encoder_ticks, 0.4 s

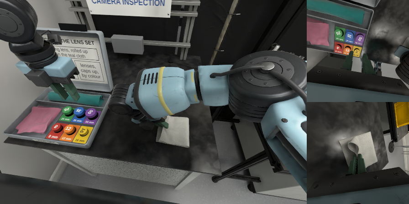R joints 124 -13 -115 78 91 -104 92, 456 3 31, 12 -62 -78, -11 -79 61, 3. L joints 145 64 -103 120 104 -93 56, 429 300 184, 0 0 -100, 0 -100 0, 28. Torso joints 371. Base. Head 8 50. Camera 204 11 468, 64 9 -77, 14 -99 0
3459,1900,743,2933,3089,866,3097,3,3700,2771,872,3414,3235,995,2682,28,371,0,0,2048,2139,2616

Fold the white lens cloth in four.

3432,1881,745,2899,3068,849,3090,3,3699,2771,871,3414,3234,996,2682,28,371,0,0,2048,2139,2616
